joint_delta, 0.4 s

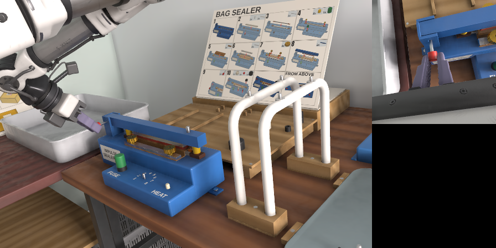R joints 14 101 -110 139 -127 96 135, 576 224 75, 64 -8 -77, -12 -99 1, 13. Torso joints 661. Base. Camera 113 -473 328, 71 62 -33, 60 -78 -15

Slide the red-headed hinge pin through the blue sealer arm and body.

R520506499481491474469487 B500500500
